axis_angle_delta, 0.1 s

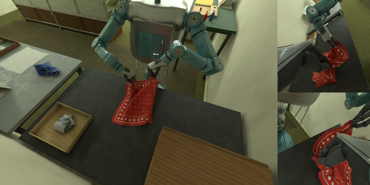R 394 -57 92, -1 3 -100, -26 97 3, 0, tips 15 33 124, 21 48 125, 5 48 125. L 380 106 204, 0 0 -100, -49 87 0, 0, tips 15 -37 125, 22 -50 126, 4 -47 126. Base. Camera 945 238 781, -55 -23 -80, -38 92 0

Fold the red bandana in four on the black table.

right position: -0.7 -1.5 4.9; rotation: -0.19 0.06 -0.98 2.5; gripper: 0.0; thumb: 0.2 1.2 -0.4; index: -0.1 -1.0 -0.4; middle: 0.0 -0.4 -0.2
left position: -0.5 0.6 3.1; rotation: 0.01 0.12 -0.99 0.8; thumb: 0.1 -1.0 -0.3; index: -0.1 0.7 -0.2; middle: 0.0 0.4 -0.2
base: 0.0 0.0 0.0
